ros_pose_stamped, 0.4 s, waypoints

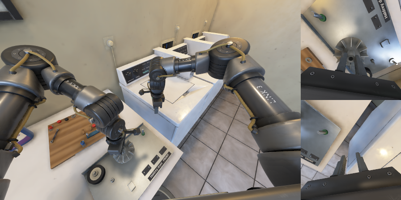R 545 -79 128, 0 0 -100, 100 1 0, 31. L 336 112 98, 0 0 -100, -99 11 0, 23. Base. Camera 132 -7 613, 72 -6 -69, -9 -100 0
right_pose: {position: {x: 0.5453, y: -0.0787, z: 0.1277}, orientation: {x: 0.702, y: 0.712, z: 0.002, w: 0.000}}
right_gripper: {position: 0.0308}
left_pose: {position: {x: 0.3357, y: 0.1124, z: 0.0977}, orientation: {x: -0.667, y: 0.745, z: 0.001, w: 0.000}}
left_gripper: {position: 0.0229}
base: {forward: 0.0000, left: 0.0000, turn_left: 0.000}

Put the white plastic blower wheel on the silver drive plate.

right_pose: {position: {x: 0.5449, y: -0.0786, z: 0.1279}, orientation: {x: 0.707, y: 0.707, z: 0.003, w: -0.002}}
left_pose: {position: {x: 0.3359, y: 0.1124, z: 0.0632}, orientation: {x: -0.667, y: 0.745, z: -0.001, w: 0.001}}
left_gripper: {position: 0.0131}
base: {forward: 0.0007, left: 0.0000, turn_left: -0.001}
